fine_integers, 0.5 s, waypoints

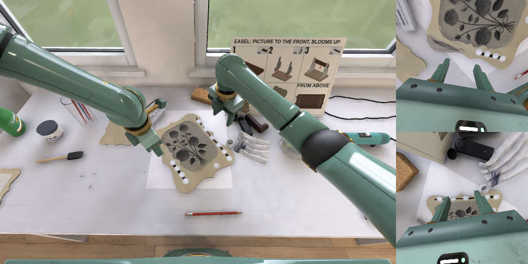R 566 -89 96, 7 -2 -100, -75 -66 -4, 56. L 451 144 88, 10 -9 -99, -79 -61 -2, 57. Base. Head 0 54. Camera 147 0 583, 59 0 -81, 0 -100 0
56555,-8903,9596,-28512,12908,-1222,5638,45099,14403,8750,27800,-13684,2029,5662,0,0,0,-14,9436

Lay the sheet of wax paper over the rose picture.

57421,-6681,5184,-27947,14287,-74,5638,42504,13545,4936,27905,-14466,-24,5662,14,8,-3,-30,9416
